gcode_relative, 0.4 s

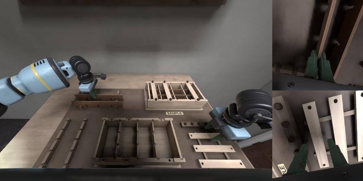R 322 -336 949, 0 0 -100, -100 0 0, 42. L 539 253 951, 0 0 -100, -100 0 0, 5. Base. Head 0 45. Camera 169 0 1369, 71 0 -71, 0 -100 0

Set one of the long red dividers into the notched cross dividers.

T2 G91 G1 X-7.5 Y-8.5 Z58.5 A0.0 B0.0 C0.0 S0.0
